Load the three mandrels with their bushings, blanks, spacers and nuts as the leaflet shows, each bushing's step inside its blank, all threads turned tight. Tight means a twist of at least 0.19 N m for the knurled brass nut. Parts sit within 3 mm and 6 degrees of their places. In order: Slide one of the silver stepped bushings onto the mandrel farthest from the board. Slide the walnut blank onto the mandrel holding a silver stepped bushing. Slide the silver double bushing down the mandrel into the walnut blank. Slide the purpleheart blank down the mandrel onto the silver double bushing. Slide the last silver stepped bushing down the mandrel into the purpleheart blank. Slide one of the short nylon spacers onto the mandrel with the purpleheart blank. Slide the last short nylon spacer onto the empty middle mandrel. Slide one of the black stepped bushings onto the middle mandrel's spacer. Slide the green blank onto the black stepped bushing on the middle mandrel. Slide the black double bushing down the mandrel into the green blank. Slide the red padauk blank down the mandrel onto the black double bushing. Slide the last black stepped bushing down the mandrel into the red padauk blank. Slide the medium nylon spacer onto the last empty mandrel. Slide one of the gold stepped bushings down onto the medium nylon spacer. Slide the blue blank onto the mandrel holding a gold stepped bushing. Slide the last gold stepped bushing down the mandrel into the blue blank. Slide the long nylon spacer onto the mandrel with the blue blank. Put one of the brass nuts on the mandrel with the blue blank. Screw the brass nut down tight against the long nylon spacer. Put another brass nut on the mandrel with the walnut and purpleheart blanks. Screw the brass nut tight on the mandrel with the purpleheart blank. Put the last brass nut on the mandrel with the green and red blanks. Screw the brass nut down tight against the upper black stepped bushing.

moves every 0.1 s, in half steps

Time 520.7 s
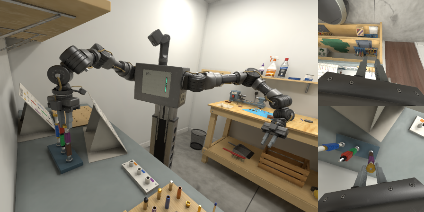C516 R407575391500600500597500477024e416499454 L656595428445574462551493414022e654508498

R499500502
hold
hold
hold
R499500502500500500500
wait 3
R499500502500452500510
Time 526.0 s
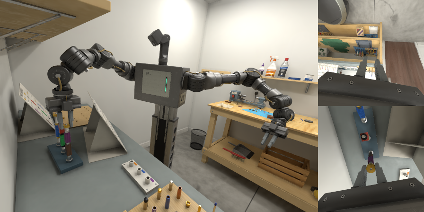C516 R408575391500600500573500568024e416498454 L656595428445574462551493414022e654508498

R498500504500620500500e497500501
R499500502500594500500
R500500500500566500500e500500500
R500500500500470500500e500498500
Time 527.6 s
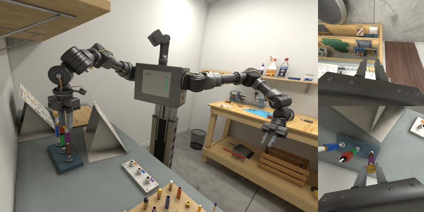C516 R408575392500600500598500478024e416498454 L656595428445574461551493414022e654508498

hold
R498500499500506500500
R498500499500532500500
R498500499500558500500e497502501
R497500501500550500500
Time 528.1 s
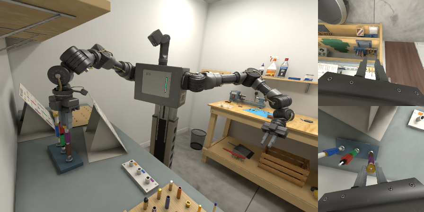C516 R408575391500600500594500466024e417499454 L656595428445574461551493414022e654508498

hold
hold
hold
R499500502500502500514
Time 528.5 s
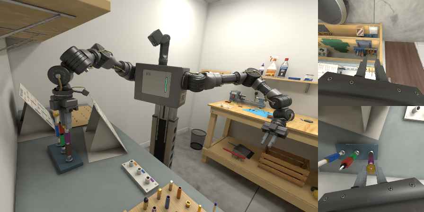C516 R408575391500600500588500452023e416498454 L656595428445574461551493414022e654508498

hold
hold
hold
R500498500500480500500
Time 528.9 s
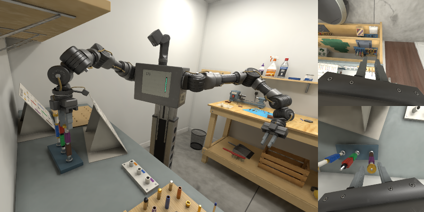C516 R407575392500600500587500451038e416498454 L656595428445574461551493414022e654508498

R500498500500440500500
R500496500500406500500
R500496500500394500500
R500496500500392500500e498490506
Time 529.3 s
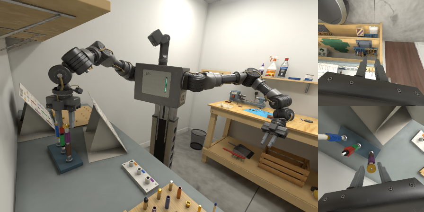C516 R407575392500600501600500510038e416495455 L656595428445574461551493414022e654508498

R500496500500392500500e497500503
R500496500500392500500
R498496499500392500500e499498502
R500496500500392500500e503500499
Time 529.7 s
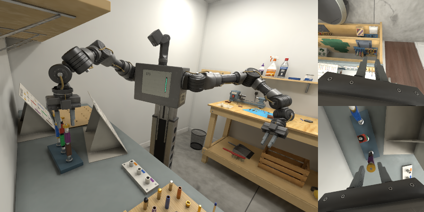C516 R407574392500600500567500574038e416494456 L656595428445574461551493414022e654508498

R499498502500392500500e501504498
R499498502500392500500
R498496499500392500500e499496502
R501486503500412500500e502496501
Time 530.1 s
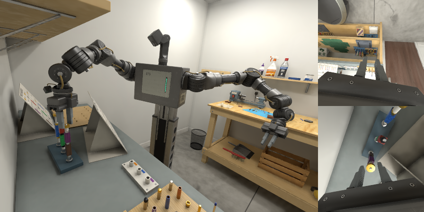C516 R407573392500600500502500600038e416493456 L656595428445574461551493414022e654508498

R505472504500450500500e503490503
R509468525500482500500
R515474556499494497500
R508488588495492496500
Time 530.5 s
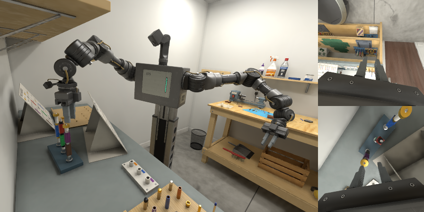C516 R409568396500600500487500599038e411488460 L656596428445574462551493414022e654508498

R490504606492486492500
R472520612491482490500
R461530609489480489500
R452534604488476488500
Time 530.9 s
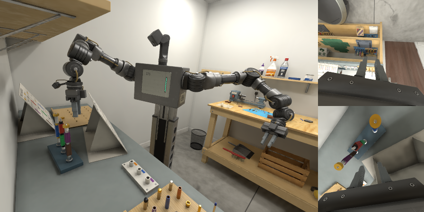C516 R404572419507600493474509596038e385485479 L656595428445574461551493414022e654508498

R445534600487472486500e391520621
R439536598484470487500
R436536597483470489500
R433536593484468491500
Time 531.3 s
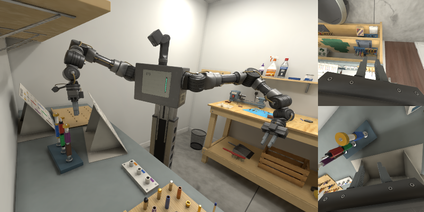C516 R393578438517597484457522587038e365491503 L656595428445574461551493414022e654508498

R430536590487466495500
R426536588488466497500e451552612
R424538587491466501500e460554605
R422538587493466506500e470552596
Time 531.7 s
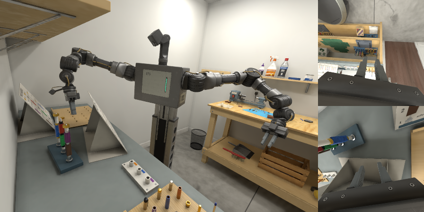C516 R378586455522596481438529573038e354500525 L656595428445574461551493414022e654508498

R420540588496466509500e480546585
R416538586497466512500e488536575
R414538585500466515500
R414540585503466519500
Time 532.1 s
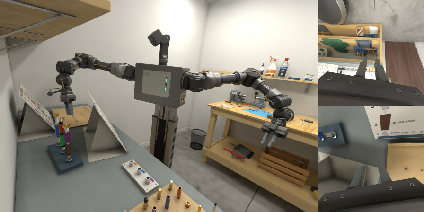C516 R364592470519597484423525559038e351508541 L656595428445574461551493414022e654508498

R415538584507468520500
R413538583509468519500
R411538582510470517500
R411540582510470517500
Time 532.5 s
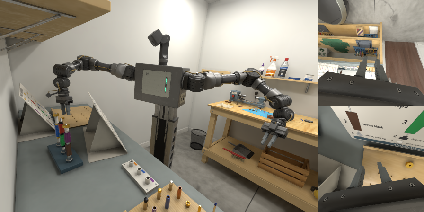C516 R345601489509599492409511539038e351512549 L656595428445574461551493414022e654508498

R410542584510472517500
R413540583509474515500
R416542582509476510500e501530529
R426538573506480507500
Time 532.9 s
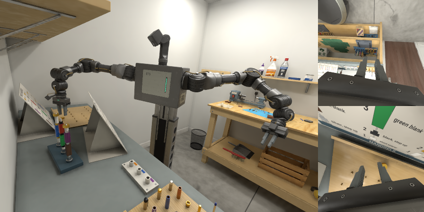C516 R328609505502600499403502523038e352517555 L656595428445574461551493414022e654508498

R441534562503486503500
R463522541501492503500
R482512523501496503500
R493504506e499510508
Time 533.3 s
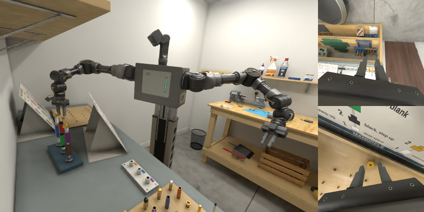C516 R322613512500600500402500518038e352520559 L656595428445574461551493414022e654508498

hold
hold
hold
hold
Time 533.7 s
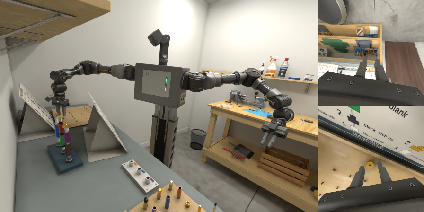C516 R321613512500600500402500518038e352521559 L656595428445574461551493414022e654508498

R504516502
R506530502
R506536502
R502526501
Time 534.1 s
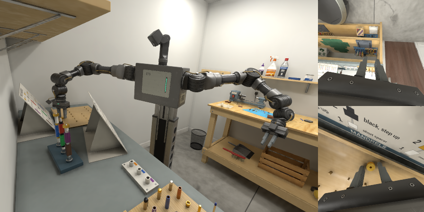C516 R322618512500600500402500518038e352522558 L656595428445574461551493414022e654508498

R500514500
hold
hold
R500500500500500500479
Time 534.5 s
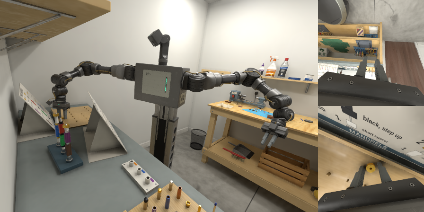C516 R322619513500600500402500518038e352522558 L656595428445574461551493414022e654508498

R500500500
hold
hold
R501498498
R500486494500498500493
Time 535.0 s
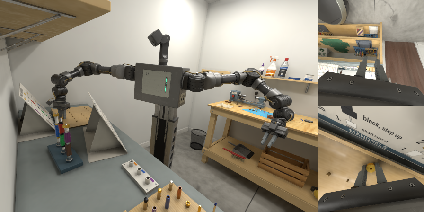C516 R322619513500600500402500518023e352522558 L656595428445574461551493414022e654508498

R504470486
R514458462496494498500
R527454435493488497500
R541452413487482495500
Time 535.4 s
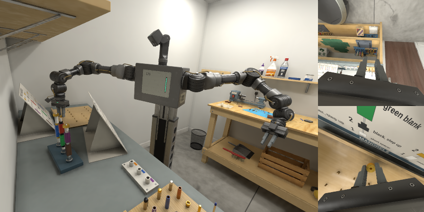C516 R325613506501600498401501514023e351520556 L656595428445574461551493414022e654508498

R552452402483478495500
R560454404477474493500
R565456408473472493500
R565460412473470493500
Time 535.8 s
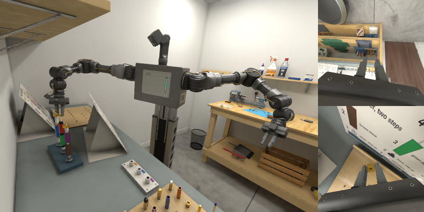C516 R336604487506599484400506496023e351518553 L656595428445574461551493414022e654508498

R566460415472470495500
R570460417472470495500
R572460417473470497500
R574458416476468501500e499488471
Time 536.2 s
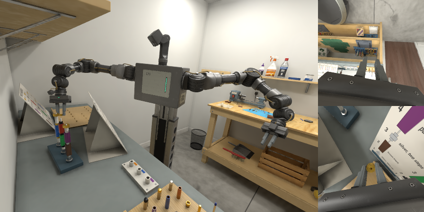C516 R349596471513594469403506475023e351517551 L656595428445574461551493414022e654508498

R576458417481466505500e499482456
R580458419488466508500e500474439
R579460420495468513500e503470421
R579460420502470516500e508456404
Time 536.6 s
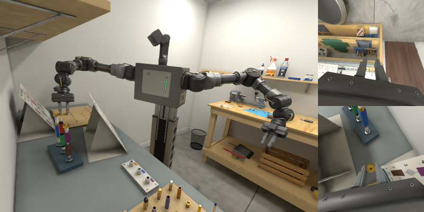C516 R364588455516592464411498454023e351513540 L656595428445574461551493414022e654508498

R578460422508470516500
R577462424515472517500
R575462425520474519500
R573462424525476519500
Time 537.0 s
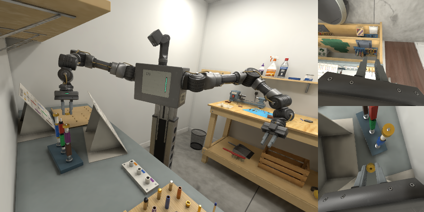C516 R379580440511596475422493437023e356502515 L656595428445574461551493414022e654508498

R571460424525476517500e583434348
R569462418524476515500e602428354
R562462415522478514500e616436364
R547464409519480512500
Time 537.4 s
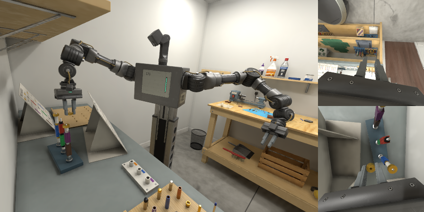C516 R391574426505599491433496426023e375490487 L656595428445574461551493414022e654508498

R531470407514482508500
R504482417508488506500
R483492437503492503500
R479496463
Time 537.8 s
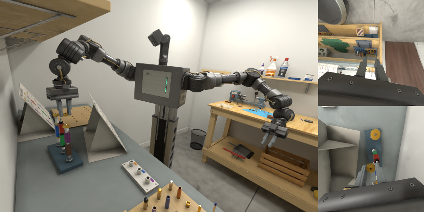C516 R396569409500600500441500419023e394488469 L656596428445574462551493414022e654508498

R487498486
R494500498
hold
hold
